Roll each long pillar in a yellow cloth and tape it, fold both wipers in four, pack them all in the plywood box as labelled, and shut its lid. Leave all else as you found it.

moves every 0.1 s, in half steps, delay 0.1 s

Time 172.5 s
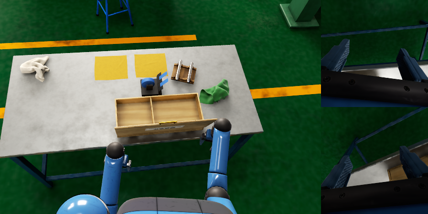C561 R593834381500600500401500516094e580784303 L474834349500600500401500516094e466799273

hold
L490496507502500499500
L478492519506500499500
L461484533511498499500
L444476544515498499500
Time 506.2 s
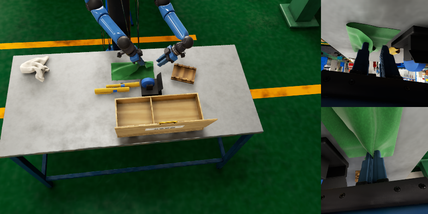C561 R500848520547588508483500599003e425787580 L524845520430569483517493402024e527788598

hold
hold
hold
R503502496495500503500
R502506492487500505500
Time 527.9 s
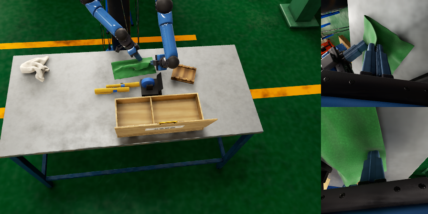C561 R496859536550586489484522596000e412792599 L514849524453571552513564424003e527764559

L501500497
hold
hold
hold
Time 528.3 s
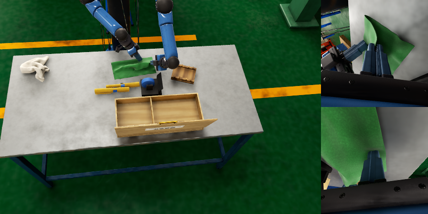C561 R496859536550586489484522596000e412792599 L514848524453571553513565425003e527764558

hold
L503500496
L504498495
L504496495
L504496495
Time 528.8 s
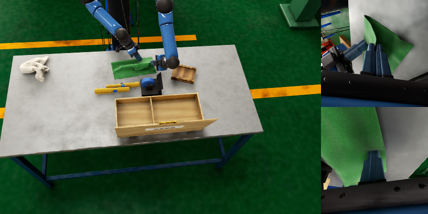C561 R496859536550586489484522596000e412792599 L515848523453571553513565425003e528764558

L504496495
L504496495
L505496497
L505494497
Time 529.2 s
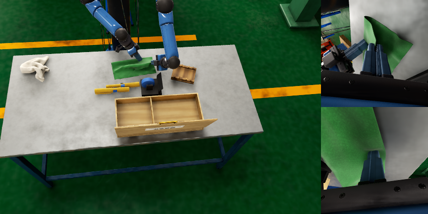C561 R496859536550586489484522596000e412792599 L516847523453571553513565425003e528764558

L506494494
L505496493
L505496493
L506494494
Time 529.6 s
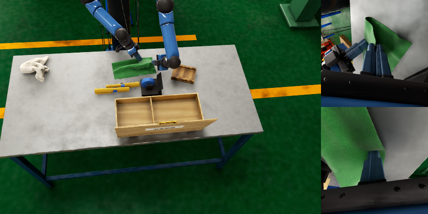C561 R496859536550586489484522596000e412792599 L516846522453571553513565425003e528763557

L506494494
L506494494
hold
hold
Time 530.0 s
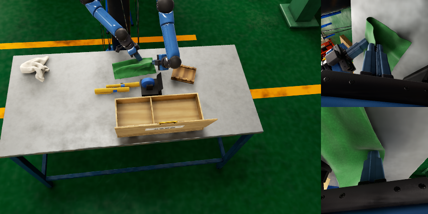C561 R496859536550586489484522596000e412792599 L517845522453571553513565425003e528763558

hold
L504498495
L504496495
L505494493
hold
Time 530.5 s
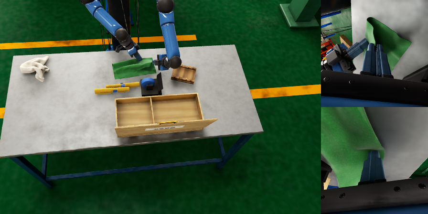C561 R496859536550586489484522596000e412792599 L517844522453571553513565425003e529763558

L505494493
L505494493
L507494492
L508494493
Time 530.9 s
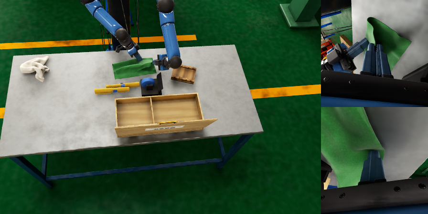C561 R496859536551586489484522596000e412792599 L518844521453571553513565425003e529762557

L507492492
L505492493
L505492493
L507492492
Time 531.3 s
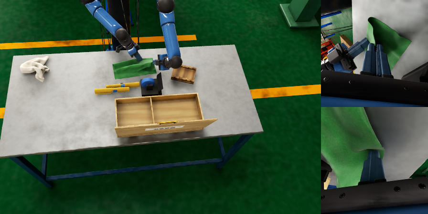C561 R496859536551585489484522596000e412792599 L518843521453571553513565425003e529762557

L507492492
L507492492
L507492492
hold
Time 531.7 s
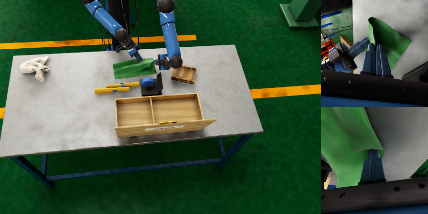C561 R496859536551585489484523596000e412792599 L518843521453570553513565425003e529762557

hold
R492522507
R491524509
R490526510
R488528511
hold
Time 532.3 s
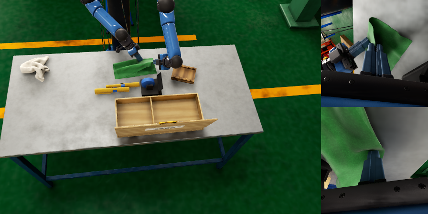C561 R496859536552585488484523596000e412792599 L518843521453571553513565425003e529762557

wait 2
L506492490
L508492489
L508490489
L508490489
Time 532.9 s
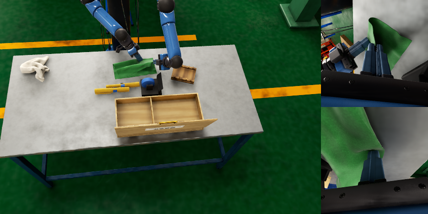C561 R496859536552585488484523596000e412792599 L519842521453570553513565425003e529762557

L508490489
L509490488
L509490488
L510490490
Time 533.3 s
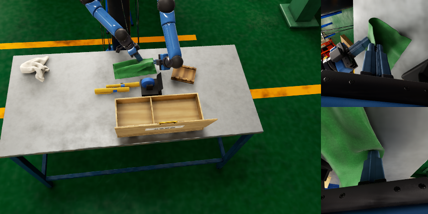C561 R496859536552585488484523596000e412792599 L519842520453570553513565425003e530761556

L510490490
L509488488
L511488487
L511488487
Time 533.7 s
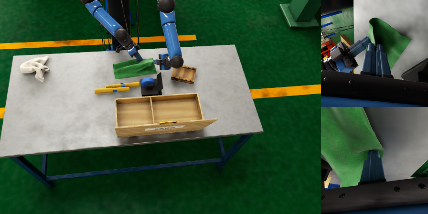C561 R496859536552585488484523596000e412792599 L519841520453570553513565425003e530761556

L511488487
hold
L510490490
L511490487
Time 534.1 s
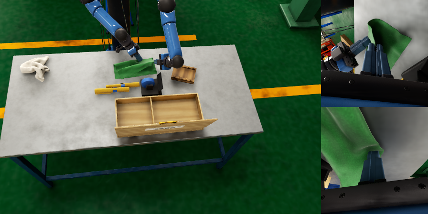C561 R496859536552585488484523596000e412792599 L520840520453570553513565425003e530761556

L509490488
hold
hold
hold
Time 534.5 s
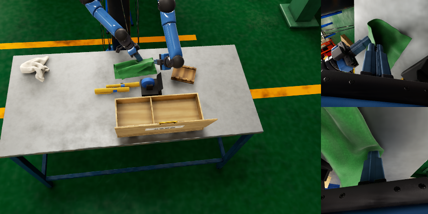C561 R496859536552585488484523596000e412792599 L520840520453570553513565425003e530761556

L512490489
L511488487
L511488487
L513488486
L513486486
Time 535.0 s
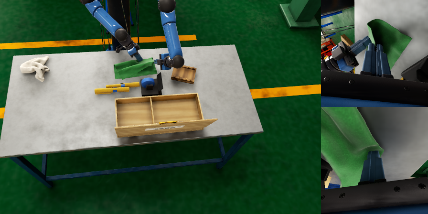C561 R496859536552585488484524596000e412792599 L520840519453570553513565425003e530760556

L513486486
L513486486
L513486486
L512484484
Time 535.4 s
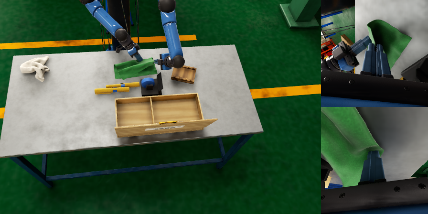C561 R497859536552584488484524596000e412792599 L521839519453570553513565425003e530760556

L514484483
hold
L515484485
hold
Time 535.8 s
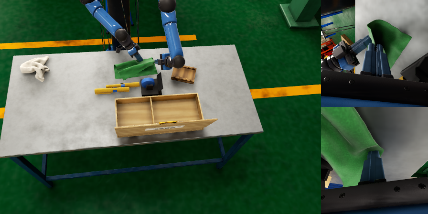C561 R497859535552584488484524596000e412792599 L521838519453570553513565425003e531760555

hold
hold
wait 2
L507494492
L503500496496500497500
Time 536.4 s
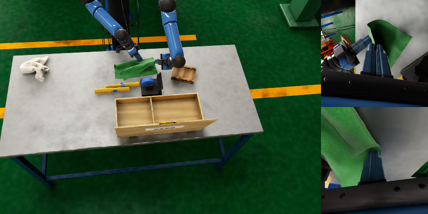C561 R497859536552584488484524596000e412792599 L521838519453570553513565425003e531760555

R486526512 L497506499495502496500
R488526511 L495510503
R490524510 L493512504496502497500
R490522510 L491516505496502497500
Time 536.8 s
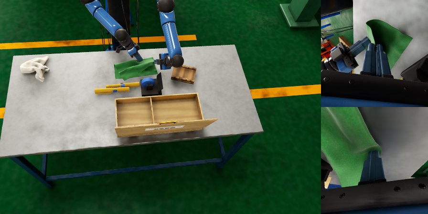C561 R496859536552585488484523596000e412792599 L520841520455573552513563423003e529765560

L490518503494504494500
R493520508 L492518502493504492500
R495518507 L494516501490506490500
R495516507 L493516499487506489500
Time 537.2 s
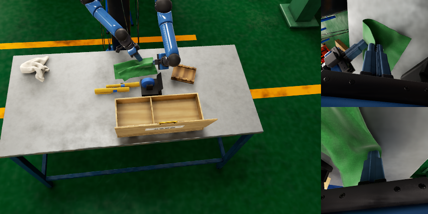C561 R496859536551585489484522596000e412792599 L518844521461578549514558420003e525770565

R495514507 L494518501487506489500
R496512505 L497518499488506486500
L499518498486506487500
R497510504 L500518496484506488500
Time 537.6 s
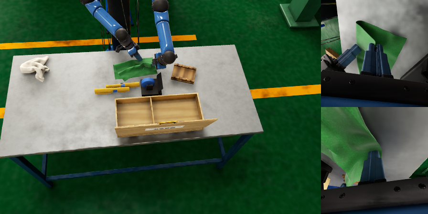C561 R496859536550586489484522596000e412792599 L517848521471586542515548414003e521776571

L503520496482504487500
R499508503 L502520495480504488500
L502522495480504488500
L502520495483504489500
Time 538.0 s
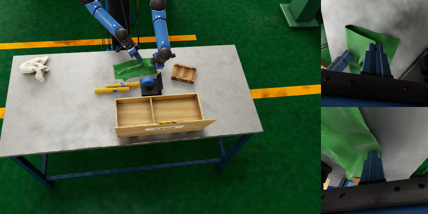C561 R496859536550586489484521596000e412792599 L517853519481593530516533407003e519781579

L503516496486502491500
L503512496487502493500
hold
hold
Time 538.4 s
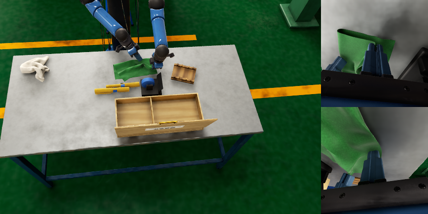C561 R496859536550586489483521596000e412792599 L518855519486596522516525404003e517784584

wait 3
L500502500
L499502503
hold
L500500500
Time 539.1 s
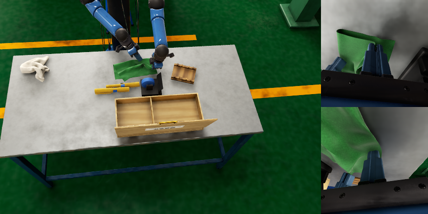C561 R496859536550586489483521596000e412792599 L518855519486596522516525404003e517784584

hold
hold
L502504499495500496500
L504508498488500491500
L505512497480502488500
